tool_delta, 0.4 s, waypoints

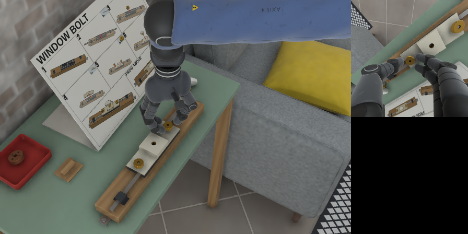R -17 914 739, 0 100 0, -95 0 -31, 27, tips 0 -25 176, 15 24 177, -15 24 178. Base. Camera 992, 0 77 64, 100 0 0

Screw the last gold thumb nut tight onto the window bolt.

R499501500500500408501t500499500i500500500m500500500 B500500500
